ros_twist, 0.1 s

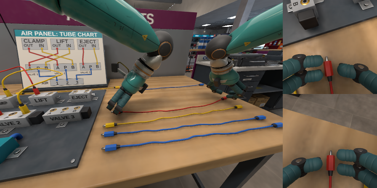R 579 -375 873, 21 -56 -80, -87 -48 11, 19, tips 0 -19 129, 12 17 130, -12 17 130. L 478 90 873, 0 59 -81, 98 -16 -11, 19, tips 0 19 129, 12 -17 130, -12 -17 130. Base. Head 0 26. Camera 200 0 1059, 90 0 -43, 0 -100 0

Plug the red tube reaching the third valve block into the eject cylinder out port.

right_twist: {linear: {x: -0.011, y: -0.005, z: -0.003}, angular: {x: -0.06, y: 0.09, z: 0.00}}
right_gripper: {position: 0.020}
right_thumb: {thumb_x: 0.000, thumb_y: 0.000, thumb_z: 0.000}
right_index: {index_x: 0.000, index_y: 0.000, index_z: 0.000}
right_middle: {middle_x: 0.000, middle_y: 0.000, middle_z: 0.000}
left_twist: {linear: {x: -0.014, y: 0.012, z: 0.004}, angular: {x: -0.04, y: 0.09, z: 0.00}}
left_gripper: {position: 0.020}
left_thumb: {thumb_x: 0.000, thumb_y: 0.000, thumb_z: 0.000}
left_index: {index_x: 0.000, index_y: 0.000, index_z: 0.000}
left_middle: {middle_x: 0.000, middle_y: 0.000, middle_z: 0.000}
cmd_vel: {linear: {x: 0.000, y: 0.000}, angular: {z: 0.00}}
head: {pan: 0.00, tilt: 0.00}
